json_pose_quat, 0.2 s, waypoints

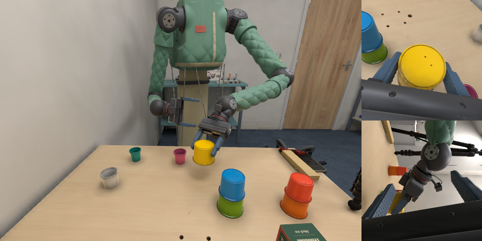R 609 -231 197, 72 70 2, -20 18 96, 101. L 793 -259 122, 50 -65 -57, -79 -61 -1, 72. Camera 1274 -456 426, -91 22 -35, 24 97 -2
{"right": {"position": [0.609, -0.231, 0.197], "rotation": [0.364, 0.182, 0.676, 0.614], "gripper": 0.101}, "left": {"position": [0.793, -0.259, 0.122], "rotation": [0.203, 0.793, -0.393, 0.419], "gripper": 0.072}}

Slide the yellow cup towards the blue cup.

{"right": {"position": [0.591, -0.237, 0.191], "rotation": [0.262, 0.308, 0.673, 0.620]}, "left": {"position": [0.804, -0.276, 0.070], "rotation": [0.198, 0.796, -0.392, 0.418], "gripper": 0.070}}
